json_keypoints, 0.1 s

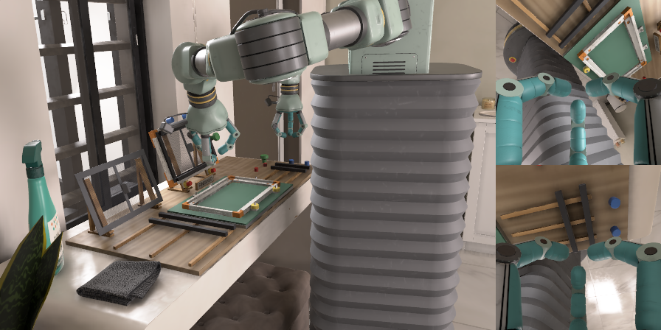R 295 -349 138, 0 0 -100, -84 -55 0, 24, tips 0 -20 133, 17 10 133, -17 10 132. L 402 229 224, 0 -41 -91, 90 -40 18, 19, tips 0 18 133, 15 -9 133, -15 -9 132. Base. Camera 114 1224 504, 20 -94 -28, -98 -20 -3
{"right": {"points": [295.1, -349.4, 257.5, 312.9, -337.3, 137.5, 276.2, -361.2, 137.6], "thumb": [0.0, -20.4, 132.8], "index": [17.4, 9.9, 132.6], "middle": [-16.7, 9.6, 132.3]}, "left": {"points": [402.2, 278.7, 333.5, 419.7, 221.1, 227.9, 384.3, 236.9, 220.8], "thumb": [0.0, 17.8, 132.7], "index": [15.2, -8.9, 132.7], "middle": [-15.1, -9.3, 132.4]}, "base": [0.0, 0.0, 0.000]}

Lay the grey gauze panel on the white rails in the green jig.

{"right": {"points": [295.0, -349.2, 257.4, 312.7, -337.1, 137.3, 276.2, -360.9, 137.5], "thumb": [0.0, -20.3, 132.9], "index": [17.6, 10.1, 132.7], "middle": [-16.8, 9.3, 132.4]}, "left": {"points": [421.0, 242.3, 319.4, 443.9, 160.7, 232.2, 407.6, 172.1, 221.1], "thumb": [0.0, 18.6, 132.7], "index": [15.1, -9.2, 132.6], "middle": [-14.7, -9.5, 132.4]}}
